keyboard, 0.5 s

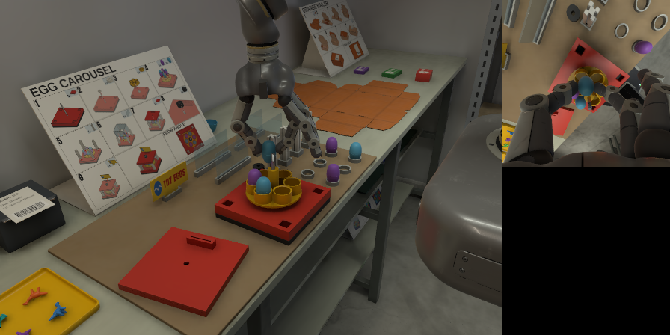R 20 373 778, 3 100 0, 100 -3 -7, 24, tips 0 -25 176, 30 95 176, 0 22 178, -30 95 176. Base. Camera 1314, -2 48 88, 100 4 0

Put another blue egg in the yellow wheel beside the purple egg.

> a7 f11 s7 e1 x15
